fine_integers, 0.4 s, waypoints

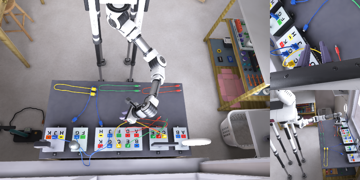R 771 8 928, -11 -54 -83, -88 45 -17, 26. Base. Camera 1049 -52 1980, -38 13 -92, 8 99 10
77129,837,92777,13439,-23249,6080,2573,0,0,0

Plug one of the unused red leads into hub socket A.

76224,7413,86369,15189,-19556,6673,2573,1,-2,-1
